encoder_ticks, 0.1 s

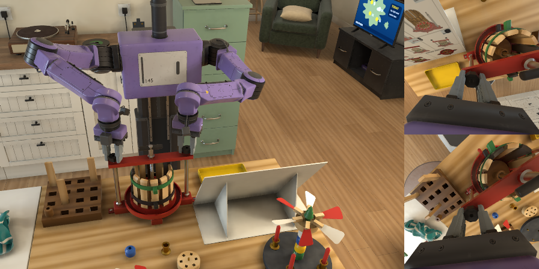R joints 125 45 53 98 -40 -92 96, 522 -232 249, 0 -1 -100, 44 90 -1, 30. L joints 83 16 106 82 -52 -129 -96, 525 18 248, -1 -1 -100, -44 -90 1, 31. Torso joints 796. Base. Camera 1557 -208 1019, -80 22 -56, 24 97 3
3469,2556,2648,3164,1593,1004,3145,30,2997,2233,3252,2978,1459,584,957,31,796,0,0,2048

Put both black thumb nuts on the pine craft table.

3409,2585,2729,3169,1564,953,2793,1,3053,2244,3178,2980,1471,662,1299,1,796,0,0,2048
